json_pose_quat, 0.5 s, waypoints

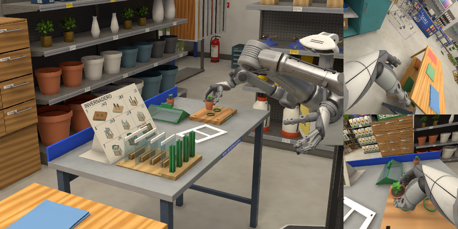R 553 -467 108, 42 52 -74, 78 -63 0, 42, tips 14 21 134, 26 80 135, 7 79 135, -11 47 60. L 282 544 309, 93 3 -36, 19 -88 43, 104, tips 9 10 133, 25 -112 135, 6 -113 135, -11 -113 131. Base. Camera 576 1999 865, 7 -94 -32, -100 -8 -1
{"right": {"position": [0.553, -0.467, 0.108], "rotation": [0.154, -0.842, -0.403, -0.323], "gripper": 0.042, "thumb": [0.014, 0.021, 0.134], "index": [0.026, 0.080, 0.135], "middle": [0.007, 0.079, 0.135], "ring": [-0.011, 0.047, 0.060]}, "left": {"position": [0.282, 0.544, 0.309], "rotation": [0.125, 0.798, 0.205, 0.553], "gripper": 0.104, "thumb": [0.009, 0.010, 0.133], "index": [0.025, -0.112, 0.135], "middle": [0.006, -0.113, 0.135], "ring": [-0.011, -0.113, 0.131]}, "base": [0.000, 0.000, 0.000]}

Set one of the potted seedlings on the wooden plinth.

{"right": {"position": [0.544, -0.480, 0.088], "rotation": [0.151, -0.849, -0.391, -0.321], "gripper": 0.027, "thumb": [0.013, 0.035, 0.132], "index": [0.024, 0.072, 0.134], "middle": [0.006, 0.073, 0.134]}, "left": {"position": [0.283, 0.544, 0.309], "rotation": [0.126, 0.798, 0.205, 0.552]}}
